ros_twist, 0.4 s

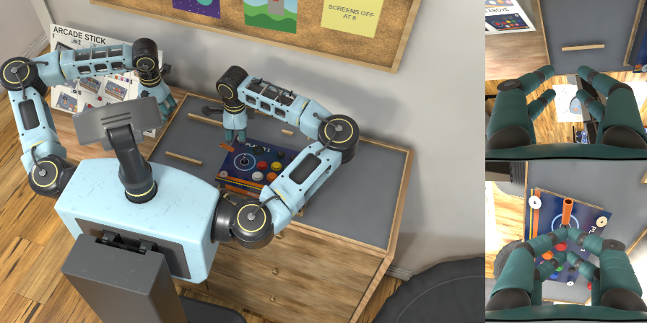R 421 -98 186, 1 -2 -100, 98 19 1, 0, tips 18 -4 128, 19 8 129, -19 6 129, -19 -5 129. L 424 140 221, 0 0 -100, -17 -98 0, 28, tips 18 22 131, 19 -22 132, -19 -23 131, -19 22 131. Base. Camera -392 -354 1227, 57 17 -81, 26 -96 -1

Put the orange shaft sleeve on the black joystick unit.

right_twist: {linear: {x: 0.002, y: 0.027, z: 0.006}, angular: {x: 0.26, y: 0.09, z: -0.14}}
right_gripper: {position: 0.000}
right_thumb: {thumb_x: 0.000, thumb_y: -0.025, thumb_z: 0.011}
right_index: {index_x: 0.000, index_y: 0.028, index_z: 0.015}
right_middle: {middle_x: 0.000, middle_y: 0.035, middle_z: 0.017}
right_ring: {ring_x: 0.000, ring_y: -0.032, ring_z: 0.015}
left_twist: {linear: {x: 0.000, y: 0.000, z: 0.000}, angular: {x: 0.00, y: 0.00, z: 0.00}}
left_gripper: {position: 0.027}
left_thumb: {thumb_x: 0.000, thumb_y: 0.000, thumb_z: 0.000}
left_index: {index_x: 0.000, index_y: 0.000, index_z: 0.000}
left_middle: {middle_x: 0.000, middle_y: 0.000, middle_z: 0.000}
left_ring: {ring_x: 0.000, ring_y: 0.000, ring_z: 0.000}
cmd_vel: {linear: {x: 0.000, y: 0.000}, angular: {z: 0.000}}
